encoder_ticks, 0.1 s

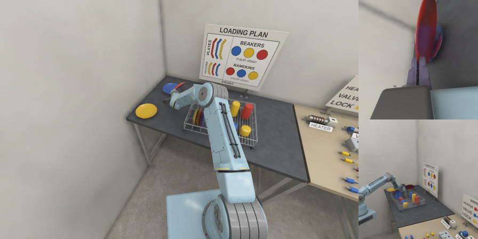R joints 4 66 27 76 30 -49 26, 858 114 90, 97 1 -22, -16 -65 -74, 3. Torso joints 542. Base. Camera 19 175 679, 67 -8 -73, -11 -99 0
2094,2804,2354,2911,2392,1491,2349,3,542,0,0,2048

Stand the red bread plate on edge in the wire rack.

2091,2801,2350,2913,2401,1503,2339,0,542,0,0,2048
